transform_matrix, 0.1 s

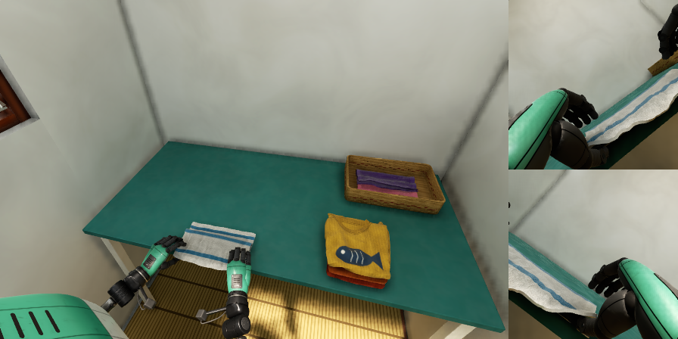R 589 -107 845, 77 26 -59, 56 19 81, 45, tips 15 17 125, 21 76 126, 4 76 125, -13 77 122, -27 79 109. L 575 112 832, 77 -25 -58, -55 19 -81, 44, tips 15 -17 124, 21 -76 125, 4 -76 125, -12 -77 122, -28 -79 109. Base. Camera 146 -350 1651, 74 26 -62, 31 -95 -4
right matrix: -0.316 0.561 0.766 0.589 0.949 0.186 0.255 -0.107 0.001 0.807 -0.591 0.845; gripper: 0.045; thumb: 0.015 0.017 0.125; index: 0.021 0.076 0.126; middle: 0.004 0.076 0.125; ring: -0.013 0.077 0.122; little: -0.027 0.079 0.109
left matrix: -0.313 -0.553 0.772 0.575 -0.950 0.186 -0.252 0.112 -0.004 -0.812 -0.583 0.832; gripper: 0.044; thumb: 0.015 -0.017 0.124; index: 0.021 -0.076 0.125; middle: 0.004 -0.076 0.125; ring: -0.012 -0.077 0.122; little: -0.028 -0.079 0.109
base: 0.000 0.000 0.000

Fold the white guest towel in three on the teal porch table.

left matrix: -0.313 -0.553 0.772 0.576 -0.950 0.186 -0.252 0.111 -0.004 -0.812 -0.583 0.834; index: 0.021 -0.075 0.125; little: -0.027 -0.079 0.109
